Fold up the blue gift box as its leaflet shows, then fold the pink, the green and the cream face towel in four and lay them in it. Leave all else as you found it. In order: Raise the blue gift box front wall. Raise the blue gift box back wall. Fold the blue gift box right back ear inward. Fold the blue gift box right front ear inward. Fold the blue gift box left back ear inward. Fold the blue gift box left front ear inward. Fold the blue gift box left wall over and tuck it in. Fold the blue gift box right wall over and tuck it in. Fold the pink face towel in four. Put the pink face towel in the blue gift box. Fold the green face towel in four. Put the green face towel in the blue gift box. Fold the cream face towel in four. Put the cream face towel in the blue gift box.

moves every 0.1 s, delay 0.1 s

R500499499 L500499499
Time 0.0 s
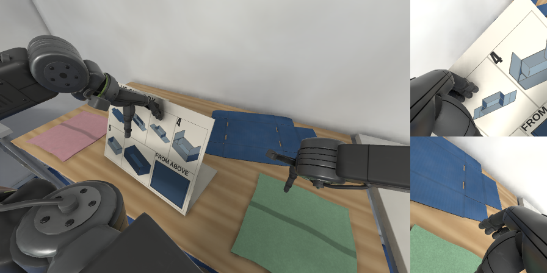C542 R563598315500600500563500578081t513490603i518589604m503590605r489590602l476588586e596521247 L459566334500600500437500422081t513510603i518411604m503411605r490410602l476412586e387540271 E539542

E490503
E466511
E432523
E400534
E380541
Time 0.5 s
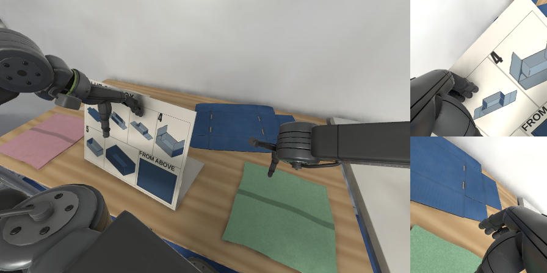C545 R548597325500600500549500587081t513490603i518589604m503590605r489590602l476588586e592520263 L442565326500600500451500413081t513510603i518411604m503411605r489410602l476412586e381539253 E529546

E376542
E390537
E419527
hold
hold
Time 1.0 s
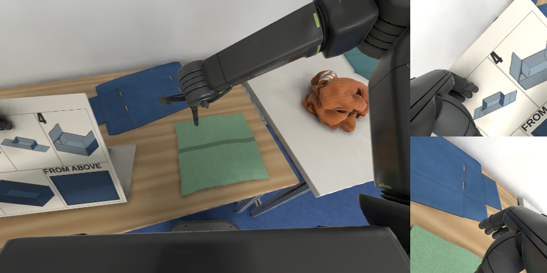C556 R490594338500600500494500600081t513490603i518589604m503590605r489590602l476588586e560516309 L400561283500600500506500400081t513510603i518411604m503411605r490410602l476412586e388535188 E497557

hold
hold
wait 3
R501499499 L502498499
R501495499e500495500 L502494499e500495500
R501488499e500489500 L501488499e500489500
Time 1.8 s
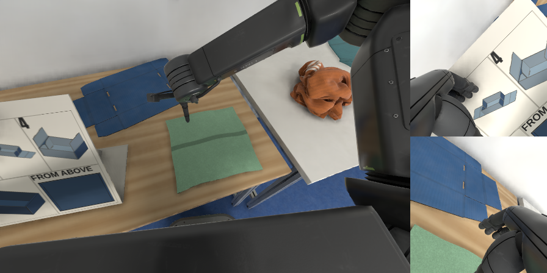C557 R486593338500600500490500600081t513490603i518589604m503590605r489590602l476588586e557516312 L398561279500600500510500400081t513510603i518411604m503411605r490410602l476412586e390535184 E494557

R501481499e500482500 L501481499e500481500
R501475499e501477500 L501475499e500477500
R501469499e501473499 L501469499e499475502
R501469499e501473499 L501470499e499475502
R501471499e501474499 L501472499e499475501
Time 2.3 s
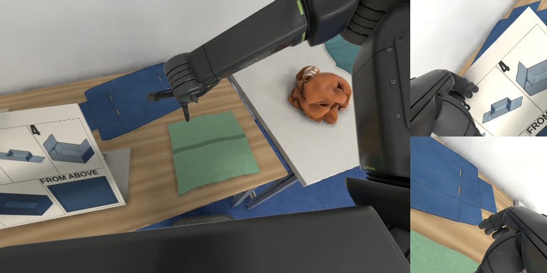C557 R486592338500600500490500600081t513490603i518589604m503590605r489590602l476588586e557516312 L398560279500600500510500400081t513510603i518411604m503411605r490410602l476412586e390535184 E494557

R501475499e500476500 L501475499e500476500
R501477500e499476500 L501476499e500476500
R501476500e500476500 L501475499e500476500
R501476499e500476500 L502476499e500476500
R502476499e500477500 L502476499e499477500
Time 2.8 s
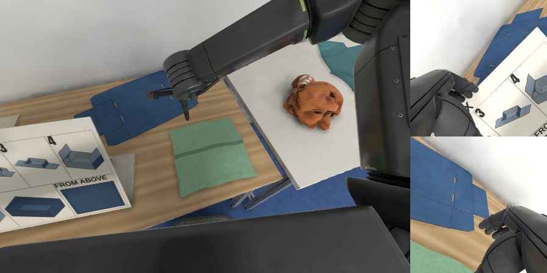C557 R486591338500600500490500600081t513490603i518589604m503590605r489590602l476588586e557515312 L398559279500600500510500400081t513510603i518411604m503411605r490410602l476412586e390535184 E494557

R502477499e500477501 L501477499e500477500
R501476499e500476501 L501475499e500476500
R501475499e499475500 L501474499e500475500
R501476499e499476500 L501475499e500475500
R501475499e500476500 L501475499e500476500
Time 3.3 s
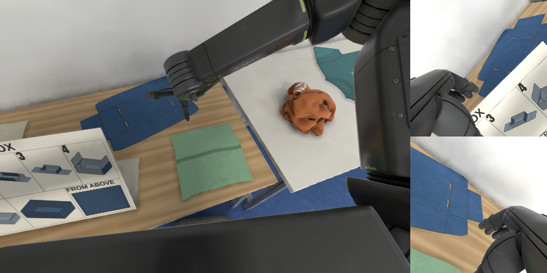C557 R486592338500600500490500600081t513490603i518589604m503590605r489590602l476588586e557515312 L398559279500600500510500400081t513510603i518411604m503411605r490410602l476412586e390535184 E494557

R501476499e500477501 L501476499e500477500
R501475499e500476501 L502476499e500476500
R501475499e499475501 L502475499e500475500
R501476499e499475501 L502476499e500474499
R501481499e498478502 L501480499e501476499
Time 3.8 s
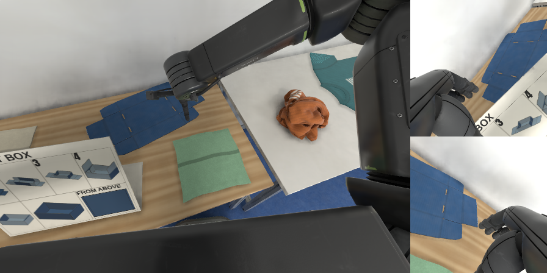C557 R486592338500600500490500600081t513490603i518589604m503590605r489590602l476588586e557515312 L398559279500600500510500400081t513510603i518411604m503411605r490410602l476412586e390535184 E494557

R501488499e498486502 L501488499e501484499
L501494499
hold
hold
B501500501
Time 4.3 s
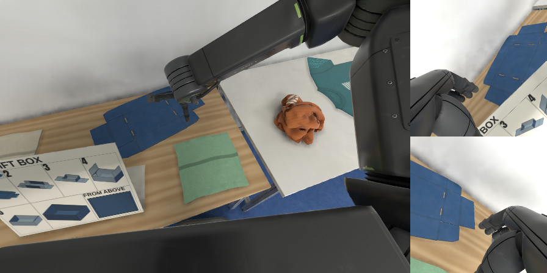C557 R486594338500600500490500600081t513490603i518589604m503590605r489590602l476588586e557516312 L398561279500600500510500400081t513510603i518411604m503411605r490410602l476412586e390535183 E494557

B507502505
B518506514
B531510524
B542514532
B549517538
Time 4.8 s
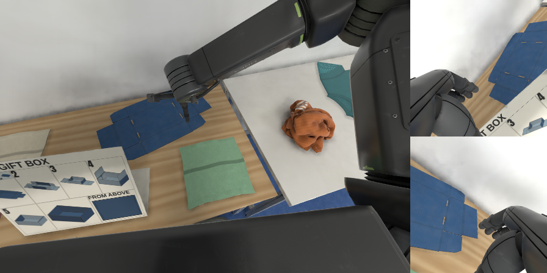C557 R485593339500600500490500600081t513490603i518589604m503590605r489590602l476588586e558516311 L398561279500600500510500400081t513510603i518411604m503411605r490410602l476412586e390535185 E494557

B552518540
B551517540
B547516536
B539513530
B528509522
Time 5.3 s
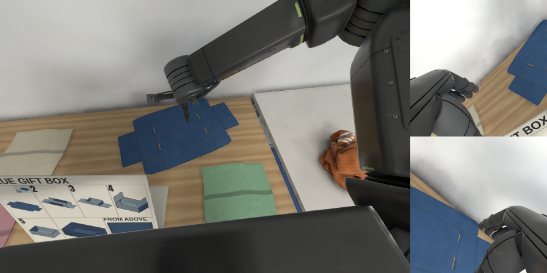C557 R486594337500600500490501600081t513490603i518589604m503590605r489590602l476588586e559516308 L398561278500600500510500400081t513510603i518411604m503411605r490410602l476412586e391535181 E494557

R503498497 B514505512
hold
hold
hold
hold
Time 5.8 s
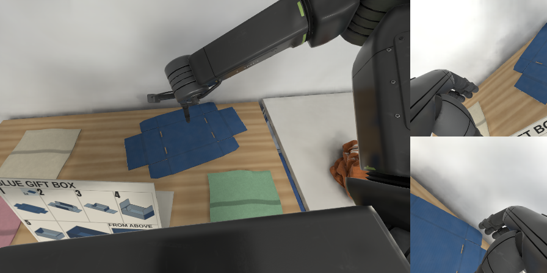C557 R486593338500600500490500600081t513490603i518589604m503590605r489590602l476588586e557516313 L398561278500600500510500400081t513510603i518411604m503411605r490410602l476412586e391536183 E494557

hold
hold
hold
hold
R502499498
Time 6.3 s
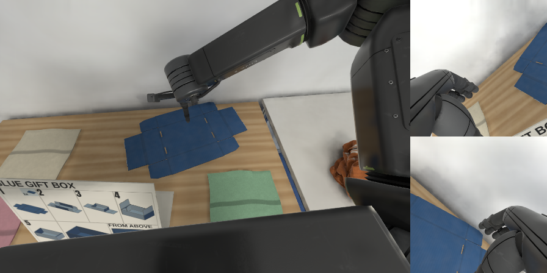C557 R486594338500600500490500600081t513490603i518589604m503590605r489590602l476588586e557516312 L398561278500600500510500400081t513510603i518411604m503411605r490410602l476412586e390535183 E494557

R499503495497502503500
R493509486489506510500e503507503
R486514471477512520500e510513505
R477515455464520531500e517522508
R468509441450530540500e524530509
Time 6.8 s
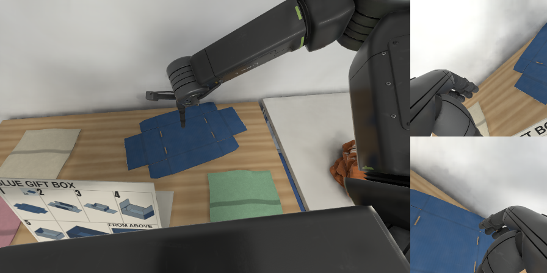C557 R482597331485598484498515599081t513490603i518589604m503590605r489590602l476588586e558518313 L398561279500600500510500400081t513510603i518411604m503411605r490410602l476412586e390535183 E494557

R461495435436542547500e530539509
R457475439422554550500e536546507
R460453457408563550500e541555504
R470436485395570548500e545558498
R488431521384574545500
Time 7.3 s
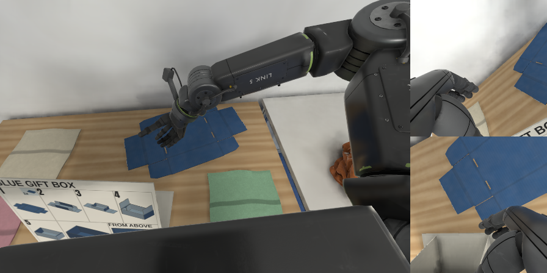C557 R462587307411518459508596527081t513490603i518589604m503590605r489590602l476588586e570534316 L398561279500600500510500400081t513510603i518411604m503411605r490410602l476412586e390535184 E494557

R512442555376574543500
R538466580373572542500
R562500590374570543500e549559471
R581532585380568543500e545551466
R593558568390566543500e541543463
